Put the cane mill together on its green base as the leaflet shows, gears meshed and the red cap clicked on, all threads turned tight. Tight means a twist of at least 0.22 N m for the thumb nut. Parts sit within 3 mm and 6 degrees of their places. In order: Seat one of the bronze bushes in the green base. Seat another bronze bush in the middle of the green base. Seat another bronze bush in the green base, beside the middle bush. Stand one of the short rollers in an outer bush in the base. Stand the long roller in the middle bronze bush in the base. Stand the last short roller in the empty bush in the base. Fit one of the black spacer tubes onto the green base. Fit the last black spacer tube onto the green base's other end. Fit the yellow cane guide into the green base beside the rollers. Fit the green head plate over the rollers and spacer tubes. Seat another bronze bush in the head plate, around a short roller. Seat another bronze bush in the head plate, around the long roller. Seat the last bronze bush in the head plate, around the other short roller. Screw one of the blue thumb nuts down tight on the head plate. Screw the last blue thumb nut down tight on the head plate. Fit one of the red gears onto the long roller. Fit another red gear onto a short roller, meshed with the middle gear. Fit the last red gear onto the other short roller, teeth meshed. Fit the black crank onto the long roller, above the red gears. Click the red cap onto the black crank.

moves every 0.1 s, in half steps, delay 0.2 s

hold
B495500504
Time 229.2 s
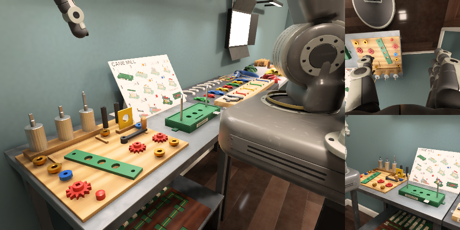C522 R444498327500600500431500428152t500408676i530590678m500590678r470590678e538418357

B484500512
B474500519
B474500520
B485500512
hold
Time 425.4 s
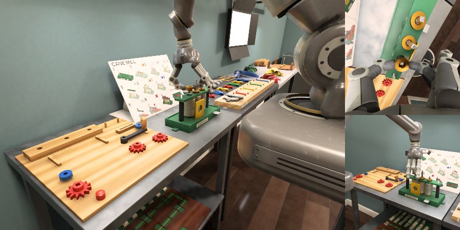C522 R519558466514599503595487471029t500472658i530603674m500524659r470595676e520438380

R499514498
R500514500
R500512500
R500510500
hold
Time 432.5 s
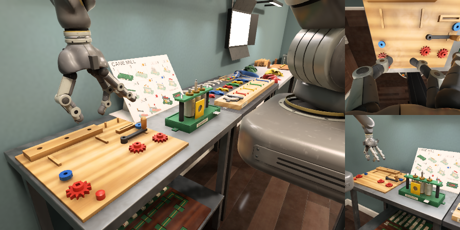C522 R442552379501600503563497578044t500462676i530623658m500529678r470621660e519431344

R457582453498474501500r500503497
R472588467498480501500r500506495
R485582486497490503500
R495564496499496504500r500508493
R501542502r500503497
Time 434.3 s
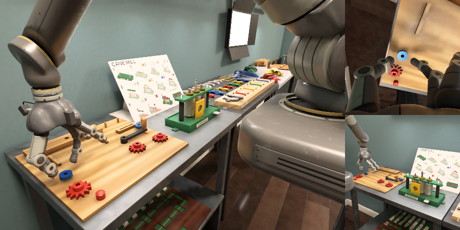C522 R428581363500600500537500593043t500466676i530625657m500532678r470625657e501448342

R499524502
R499528502
R500526500
R500518500
R500508500
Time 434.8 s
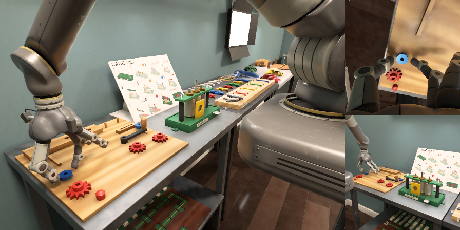C522 R428586363500600500537500593043t500466676i530625657m500532678r470625657e499451342

hold
hold
Rt500504500m500497500
Rt500505500m500496500
Rt500505500m500496500
Rt500505500m500496500
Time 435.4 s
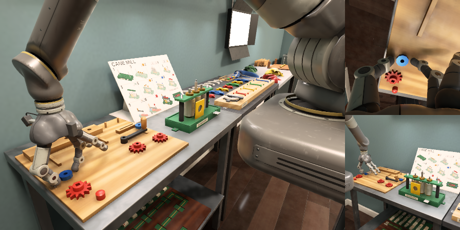C522 R428588363500600500537500593040t500467676i530625657m500531678r470625657e498452342

Rt500505500m500496500
Rt500505500m500496500
Rt500502499m500498499
Rt500505498i500497502m500491497r500496504
Rt500509497i500493506m500484495r500493506
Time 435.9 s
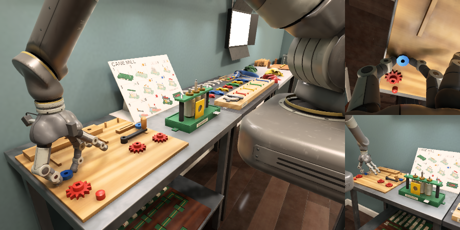C522 R428588363500600500537500593031t500473676i530625657m500527678r470625657e498452342

Rt500511496i500490508m500483494r500493506
Ri500492506m500483495r500492506
R500490500t500512497i500494504r500492506
R501476502t500511497r500492506
R508456508i500501500r500492505
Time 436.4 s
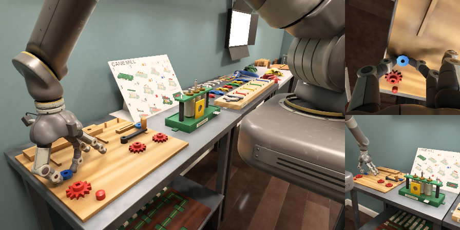C522 R428588363500600500537500593028t500474675i530610669m500525677r470616664e498452342

R515440519500498500500r500492505
R534436541501492498500i500503498r500493504
R553442563501486498500i500499500m500482494r500492504
R564452574498478499500i500497502
R565462579498470499500r500494503
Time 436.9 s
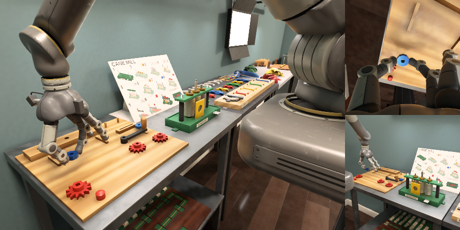C522 R434574370500600501533500594028t500474675i530608670m500526678r470604672e505444344

R565470579501466498500i500496502r500494503
R568474577501466498500i500499501
R568474577501464498500
R567474579500464500500i500499500
R565476579500464500500i500503498
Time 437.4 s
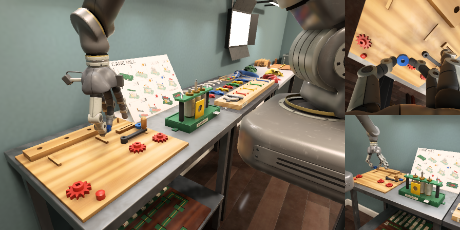C522 R452565391500600500503500600028t500474675i530605672m500526678r470595676e518432356

R567476579501464498500
R567476579501464498500
R567476579501464498500
R567476579501464498500
R567476579500464500500
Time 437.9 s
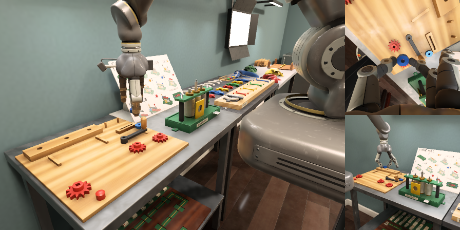C522 R471558413499600500468500595028t500474675i530605672m500526678r470595676e531426366

R565476579500464500500
R565476579501464498500
R565476579501464498500
R567476579501464498500
R567476579500464500500
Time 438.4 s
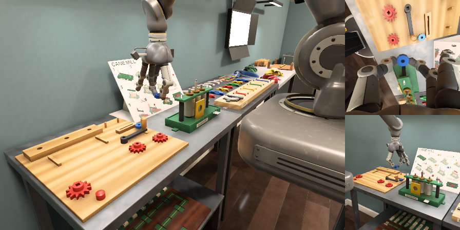C522 R489551435500600500438500578028t500474675i530606672m500526678r470595676e541424374

R567476579500464500500
R568476577501464498500
R566476577501462498500
R565476579500462500500
R567476579500464500500
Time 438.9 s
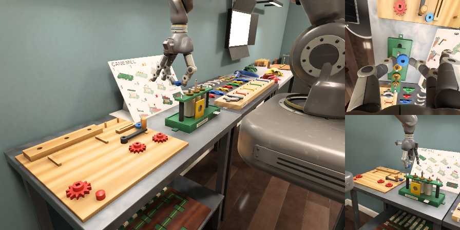C522 R508544457500600500415500552028t500474675i530606672m500526678r470595676e548424382

R567478579500464500500
R567480579502464501500
R569484582502466499500
R569490582501468498500
R567508579500472500500
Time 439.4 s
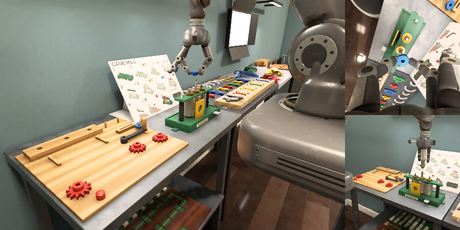C522 R527538479500600500402500519028t500474675i530606672m500526678r470595676e554427392

R564526574502480501500
R547544555502488501500
R526556532502494501500
R511548513
R501530502
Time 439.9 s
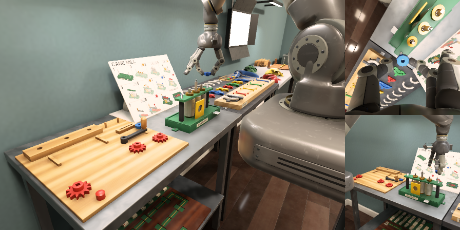C522 R543543497500600499400500500028t500474675i530606672m500525678r470595676e558436407

R499514498501500498500
R499508498
R500506500
R500504500
hold
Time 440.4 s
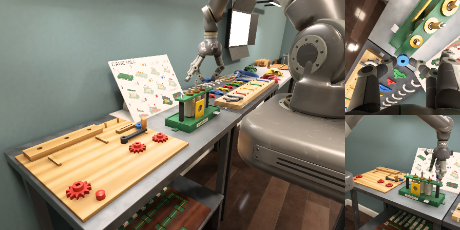C522 R544551498500600499400500499028t500474675i530606672m500525678r470595676e558439411

R498502499
hold
R500500500
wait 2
R502506501501500504500
R501512502500500506500
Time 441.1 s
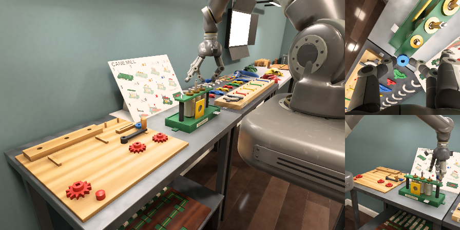C522 R544552498500600500400500499028t500474675i530606672m500525678r470595676e558439411

R501516502
R502516501
R501514498
R500512500
R500508500
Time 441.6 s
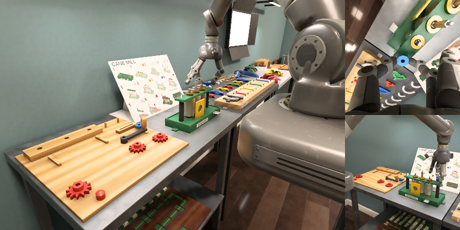C522 R544556499498600500400498499028t500474675i530606672m500525678r470595676e559440413

hold
hold
R500500500500522500500t500513496m500479493r500500499
R500500500500548500500t500517494m500472489
R500500500502572501500
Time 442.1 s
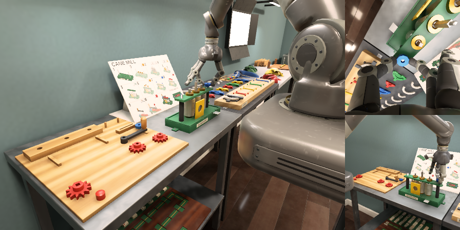C522 R544557499498600500400498499028t500474675i530606672m500525678r470595676e559440413

R500500500500590500500t500518493m500471488r500501500
R500500500500596500500
R498500499500598500500
R498500499500600500500
R498500501500600500500e457510492
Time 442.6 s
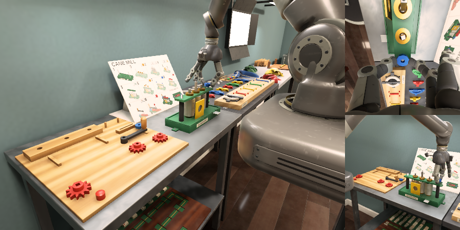C522 R544557499498600502430498571027t500474675i530606672m500524677r470595676e553440411

R498500501500598500500
R498500501501598498500
R499500502501600498500
R499500504502600501500
R499500504502598501500
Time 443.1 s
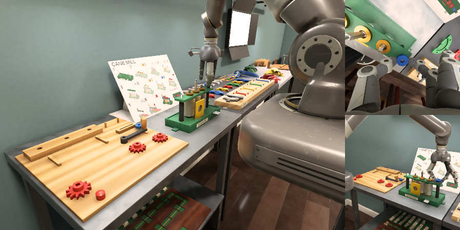C522 R544557498501600502518498598027t500474675i530606672m500524677r470595676e542443409

R499500504500598500500
R499500504501598498500
R499500504501598498500
R501500504500600500500
R501500504500600500500
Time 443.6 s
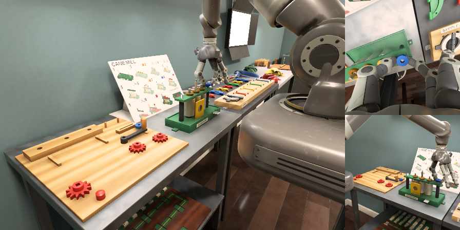C522 R544557498502600501586498551027t500473675i530606672m500524677r470595676e532448408

R501500504501598498500
R503500505501598498500e460540501
R503500505501598498500
R503500505501600498500
R505500504500600500500
